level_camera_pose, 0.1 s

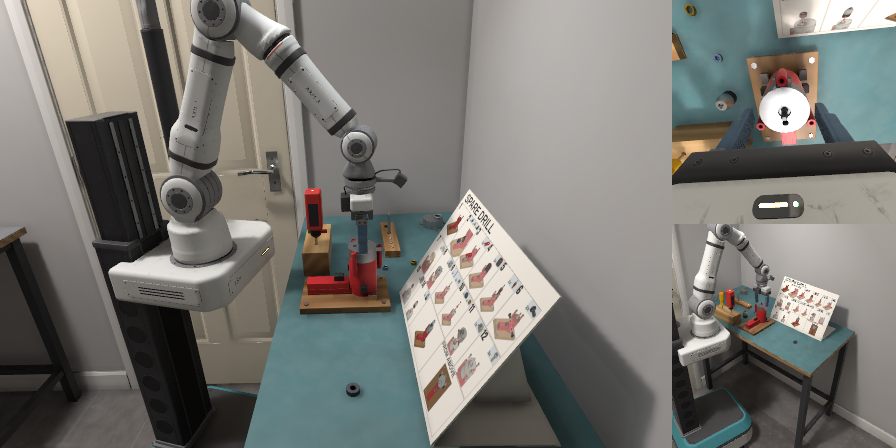R 39 410 854, 0 100 0, -3 0 -100, 76. Camera 564, -2 39 92, 100 5 0
R510603464500600500497500400076

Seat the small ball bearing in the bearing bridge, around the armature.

R512596467
